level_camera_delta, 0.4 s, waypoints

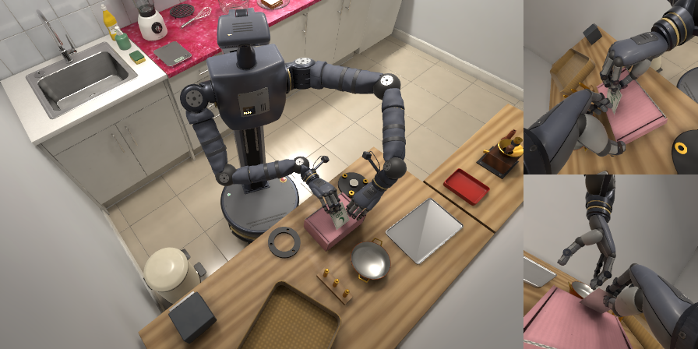R 233 1081 576, 42 66 -62, 34 -75 -57, 0, tips 15 41 124, 21 52 126, 4 53 124, -12 49 121, -27 50 109. L 315 1077 587, 4 99 13, 80 -11 59, 70, tips 15 -4 124, 21 -89 126, 4 -89 125, -13 -90 122, -28 -91 109. Base. Camera 1220, -4 82 57, 100 5 0

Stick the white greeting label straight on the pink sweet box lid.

R490525515492500494500t501507497i499494497m500496498r500500500 L475525490501499501501t500500500i500500499m500500500l500500500
